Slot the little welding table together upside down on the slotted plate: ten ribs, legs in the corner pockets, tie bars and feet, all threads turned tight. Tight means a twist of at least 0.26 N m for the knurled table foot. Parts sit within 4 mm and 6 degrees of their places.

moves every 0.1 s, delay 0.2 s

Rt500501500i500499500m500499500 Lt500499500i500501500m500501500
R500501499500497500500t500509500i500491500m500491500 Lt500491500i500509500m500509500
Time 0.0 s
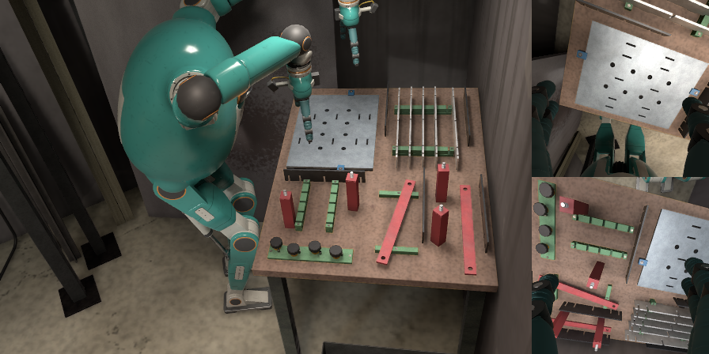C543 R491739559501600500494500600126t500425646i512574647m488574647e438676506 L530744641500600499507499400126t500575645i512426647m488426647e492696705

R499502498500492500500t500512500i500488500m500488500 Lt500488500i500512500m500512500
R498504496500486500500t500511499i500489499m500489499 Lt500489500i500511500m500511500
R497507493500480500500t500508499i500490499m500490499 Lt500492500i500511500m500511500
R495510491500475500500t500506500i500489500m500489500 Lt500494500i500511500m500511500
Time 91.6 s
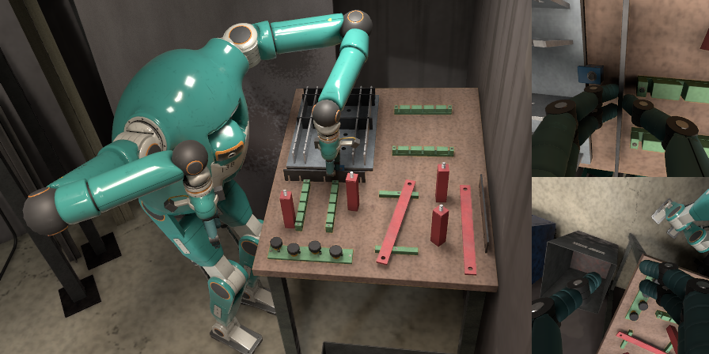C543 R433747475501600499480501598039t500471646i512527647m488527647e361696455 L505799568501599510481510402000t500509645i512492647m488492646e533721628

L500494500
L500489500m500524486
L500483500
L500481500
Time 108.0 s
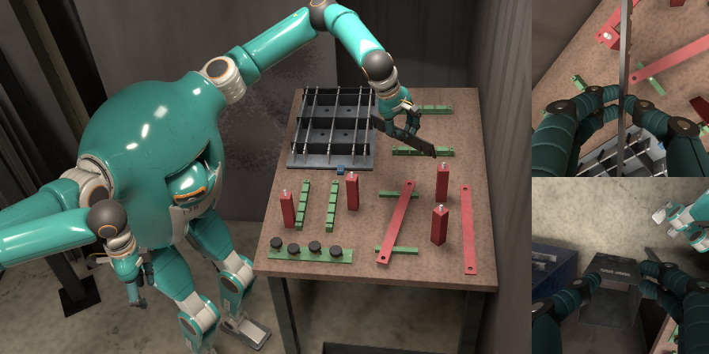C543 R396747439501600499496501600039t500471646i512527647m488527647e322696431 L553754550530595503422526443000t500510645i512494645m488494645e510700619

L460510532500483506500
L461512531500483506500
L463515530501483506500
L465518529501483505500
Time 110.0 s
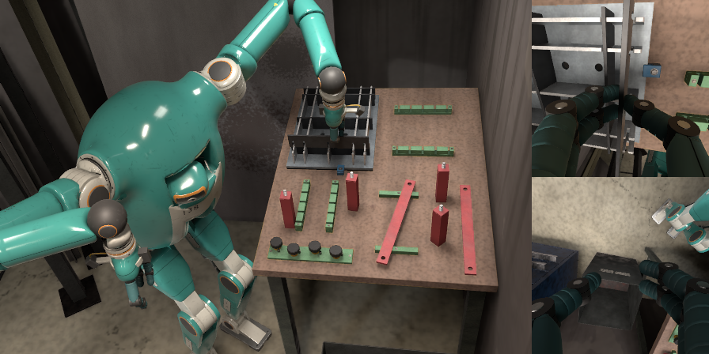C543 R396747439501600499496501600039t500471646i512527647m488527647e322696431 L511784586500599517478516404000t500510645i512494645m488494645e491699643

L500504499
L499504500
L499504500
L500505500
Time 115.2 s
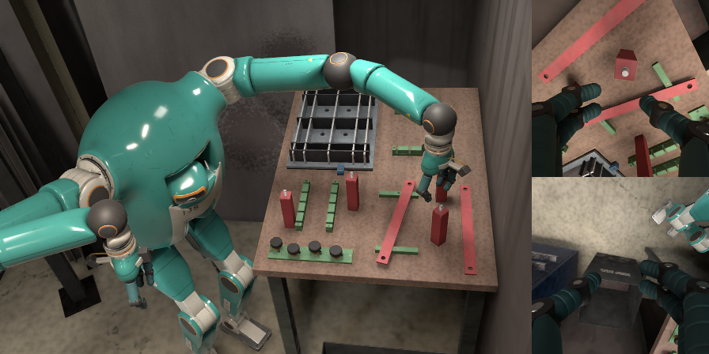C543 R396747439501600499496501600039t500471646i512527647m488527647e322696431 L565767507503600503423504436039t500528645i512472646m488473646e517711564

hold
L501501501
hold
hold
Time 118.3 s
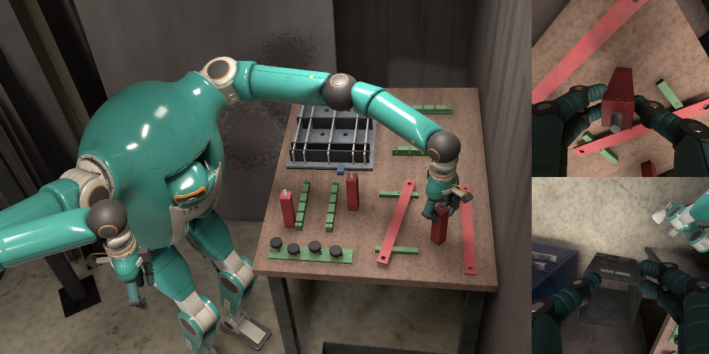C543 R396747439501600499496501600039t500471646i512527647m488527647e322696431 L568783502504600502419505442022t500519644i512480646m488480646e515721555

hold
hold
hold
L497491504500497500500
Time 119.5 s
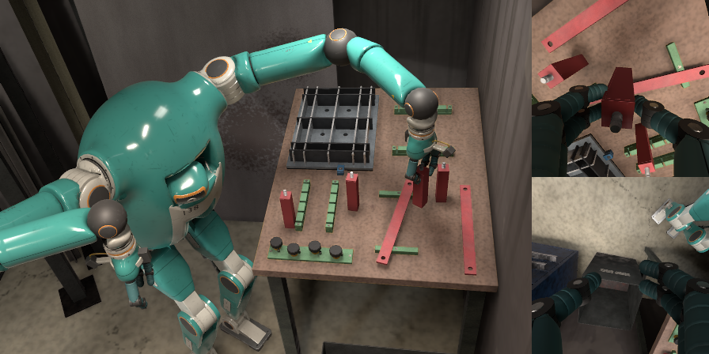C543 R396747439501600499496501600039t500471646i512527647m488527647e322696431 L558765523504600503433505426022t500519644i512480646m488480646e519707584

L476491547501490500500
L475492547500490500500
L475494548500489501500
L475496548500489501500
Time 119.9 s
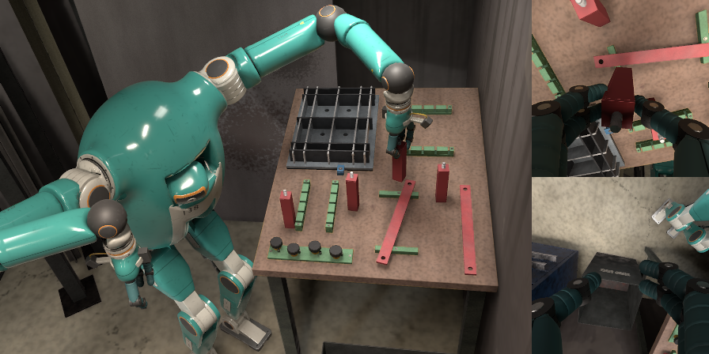C543 R396747439501600499496501600039t500471646i512527647m488527647e322696431 L549762541504600504444505417022t500519644i512480646m488480646e515702607

L476498547501489501500
L476499547501489501500
L476502547500489501500
L477507543500489500500
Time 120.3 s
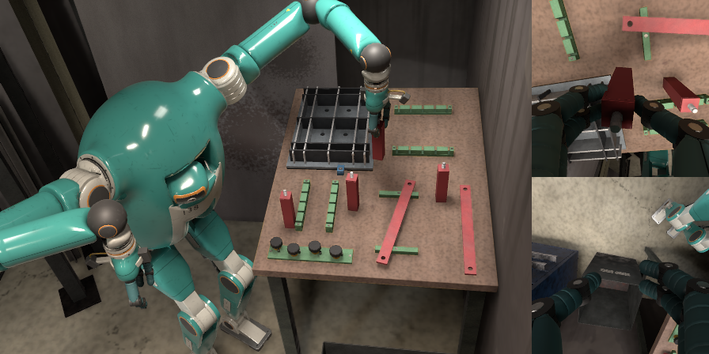C543 R396747439501600499496501600039t500471646i512527647m488527647e322696431 L537760565502600505461505408022t500519644i512480646m488480646e505700628

L480511538501489500500
L487513525501491501500
L493514514501494501500
L497509506500497500500
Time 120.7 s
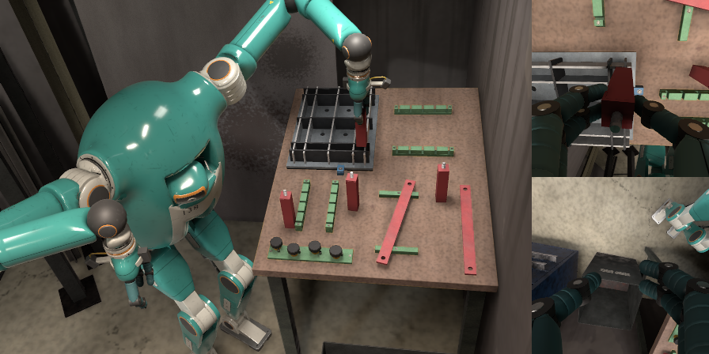C543 R396747439501600499496501600039t500471646i512527647m488527647e322696431 L529763582501600505475505403022t500519644i512480646m488480646e490698643

L499502501500499500500
hold
hold
hold
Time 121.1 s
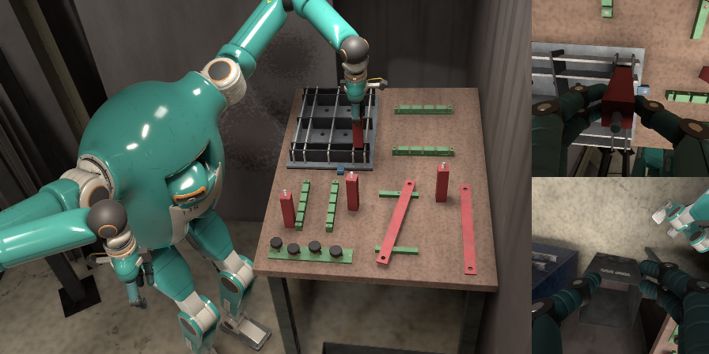C543 R396747439501600499496501600039t500471646i512527647m488527647e322696431 L527768586500600506481506402022t500519644i512480646m488480646e488697645

L501502500
L501504500
L501505500500499500500
L501505500
L500505500
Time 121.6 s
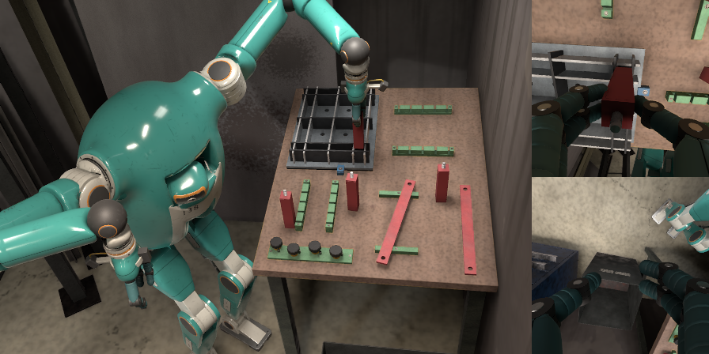C543 R396747439501600499496501600039t500471646i512527647m488527647e322696431 L527769586500600506481506402022t500519644i512480646m488480646e488697645

L500505500
L500505500
L500505500
L500504500
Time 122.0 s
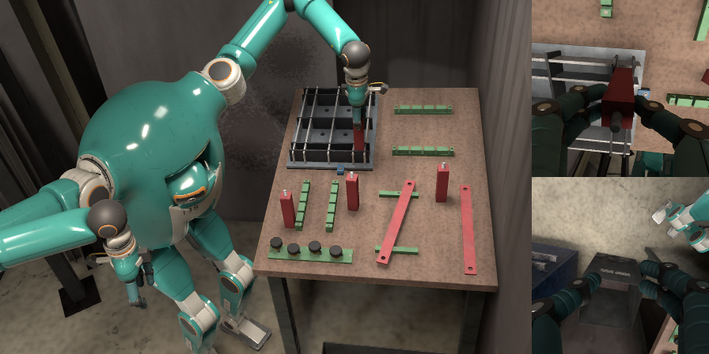C543 R396747439501600499496501600039t500471646i512527647m488527647e322696431 L528771586500600506481506402022t500519644i512480646m488480646e489697644

L500504500
L500505500
L499505500
L499505500t500470484i500526488m500527488
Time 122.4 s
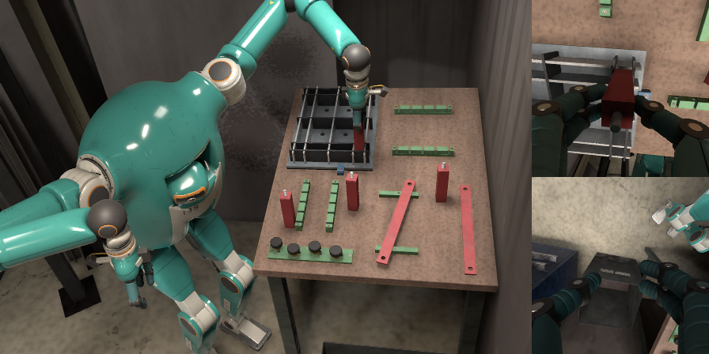C543 R396747439501600499496501600039t500471646i512527647m488527647e322696431 L528774586500600506481506402022t500519644i512480646m488480646e489698644

L500505500
L500505500
L500505500
L500505500
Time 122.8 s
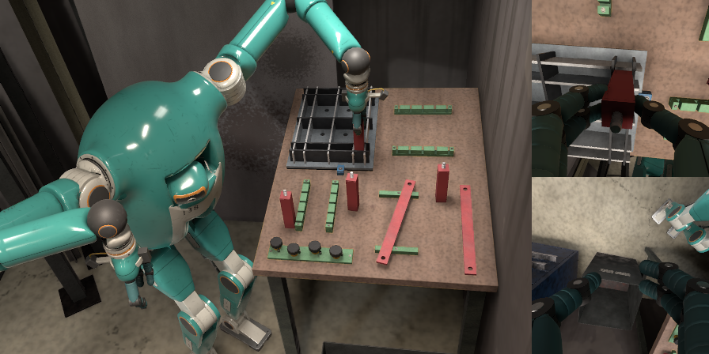C543 R396747439501600499496501600039t500471646i512527647m488527647e322696431 L528776586500600506481506402022t500519644i512480646m488480646e490698644

L500505500
L500504500
L500504499
L500505499
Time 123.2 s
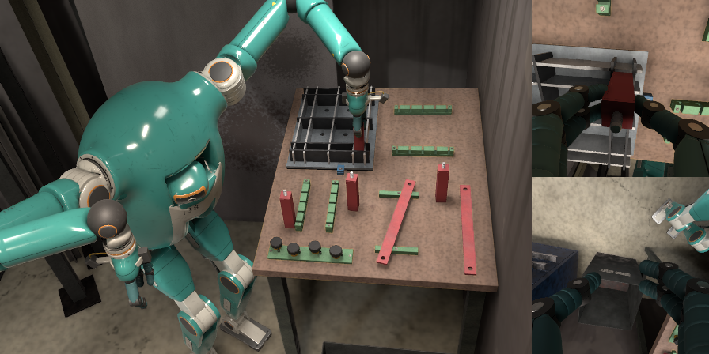C543 R396747439501600499496501600039t500471646i512527647m488527647e322696431 L528779586500600506482506402022t500519644i512480646m488480646e490698643

L500505500
L500505500
L500504500
hold
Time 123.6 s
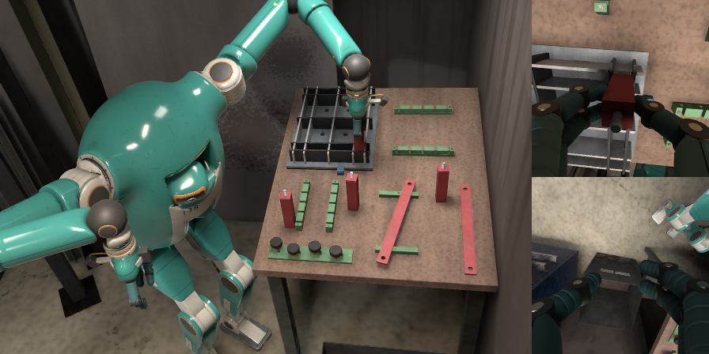C543 R396747439501600499496501600039t500471646i512527647m488527647e322696431 L528781586500600506482506402022t500519644i512480646m488480646e491698643

hold
L500502500t500481492i500516494m500517494
Lt500497499i500503499m500503499
Lt500501500i500499500m500499500
L500501500t500502500i500498500m500498500
L500500500t500503500i500497500m500497500
L500497500t500506500i500495500m500495500
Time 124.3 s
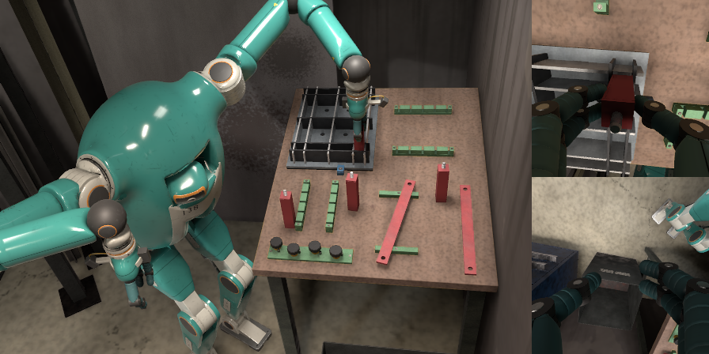C543 R396747439501600499496501600039t500471646i512527647m488527647e322696431 L528782585501600506482506402025t500520645i512478646m488478646e491698643

L500488500t500507500i500495500
L500479500i500497500e495501505
L503472498t500503500
L508469493t500501500
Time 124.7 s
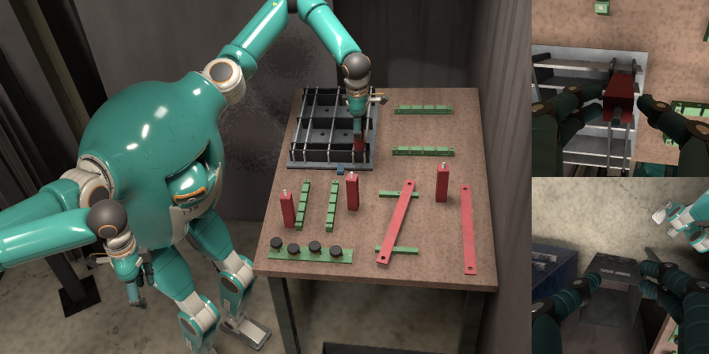C543 R396747439501600499496501600039t500471646i512527647m488527647e322696431 L528779586500600506482506402037t500527645i512473646m488473646e491698643

L518473484t500500501
L528477474500500500500t500500501
L535483469500499500500
L538487466
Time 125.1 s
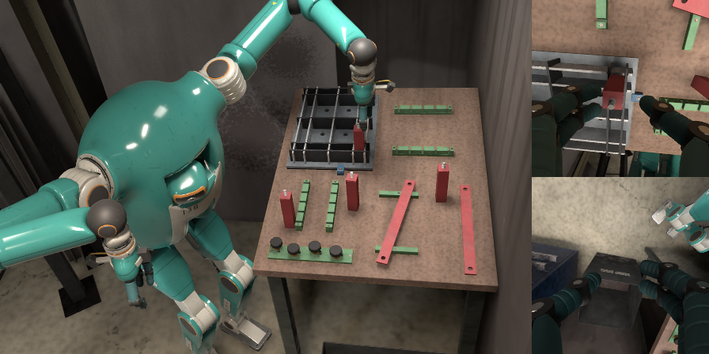C543 R396747439501600499496501600039t500471646i512527647m488527647e322696431 L533766580500600505481505402039t500529645i512473646m488472646e492698642

L539492465
L540496465499499499500
L540499465
L540501465e524506454
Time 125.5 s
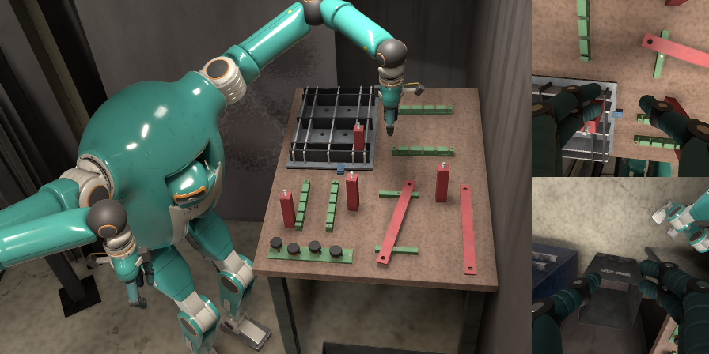C543 R396747439501600499496501600039t500471646i512527647m488527647e322696431 L549761565500600505482505402039t500529646i512473646m488472646e506700626

L540504465e520505450
L539508466500499499500
L535513469
L530517474499499499500
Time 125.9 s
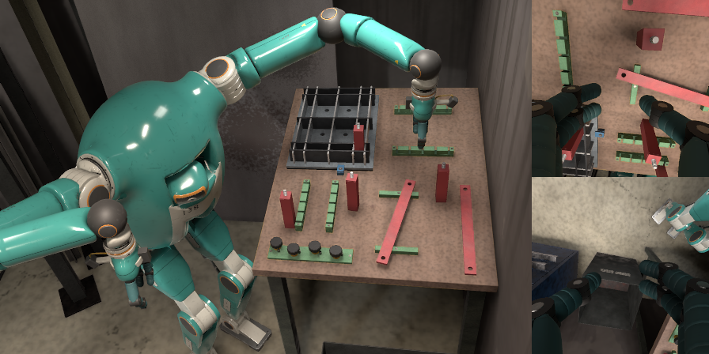C543 R396747439501600499496501600039t500471646i512527647m488527647e322696431 L566762549500600504483504402039t500529646i512473646m488472646e516703605

L520519484
L511517492
L505510498
L501504500
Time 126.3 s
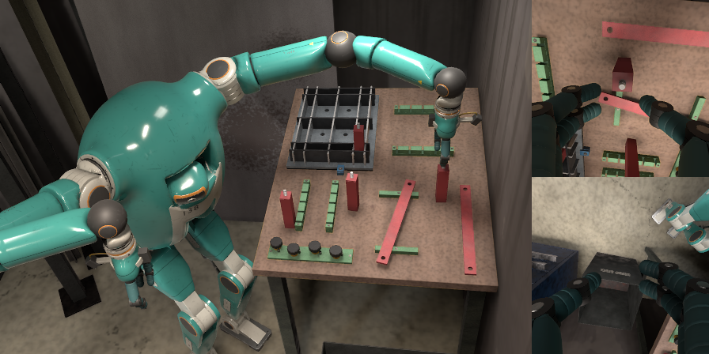C543 R396747439501600499496501600039t500471646i512527647m488527647e322696431 L577768539500600504484504401039t500529646i512473646m488472646e519710586

hold
hold
L501509500
L502518500500499500500
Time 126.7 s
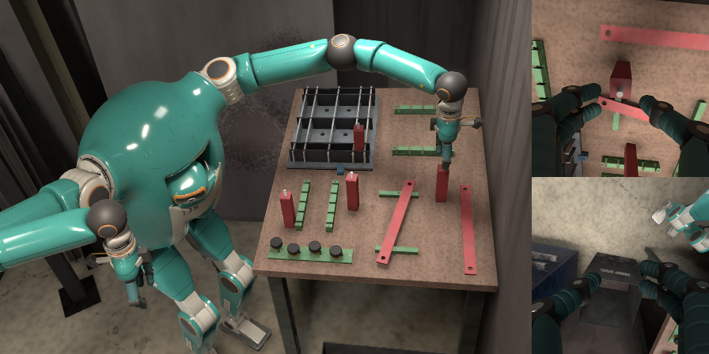C543 R396747439501600499496501600039t500471646i512527647m488527647e322696431 L578771539501600504484504401039t500529646i512473646m488472646e520711584

L501521501
L500519501
L500517500
L500515500
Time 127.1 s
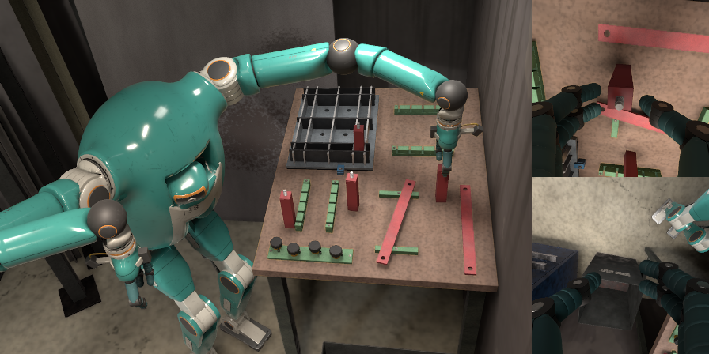C543 R396747439501600499496501600039t500471646i512527647m488527647e322696431 L578778539501600504485504401039t500529646i512473646m488472646e520714584

L500511500
L500509500
L500505499
hold
